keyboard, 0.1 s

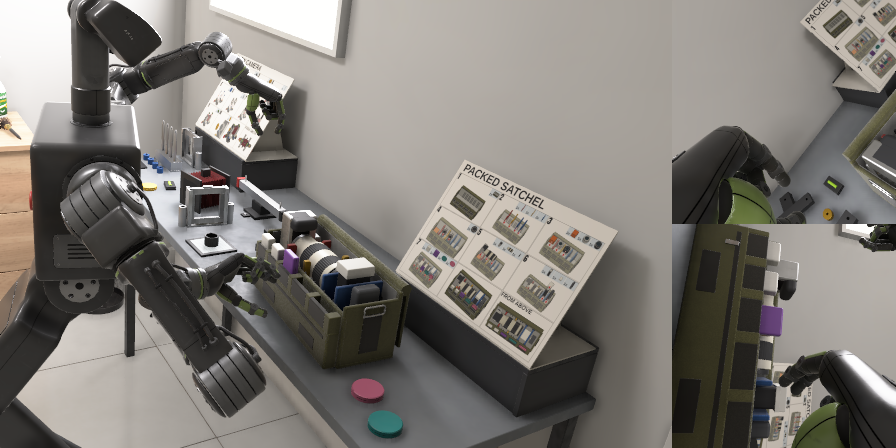R -58 671 1233, 93 35 2, 12 -37 92, 78, tips 15 0 125, 24 93 126, 6 93 125, -10 41 66, -22 39 59. L -109 452 1650, 17 99 1, -97 17 -14, 14, tips 15 -26 124, 15 -68 125, 6 -43 74, -10 -40 66, -22 -39 59. Base. Camera 814, 5 38 92, 99 -12 0

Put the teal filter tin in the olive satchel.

R> d3 f4 s11 i2 e2 j2
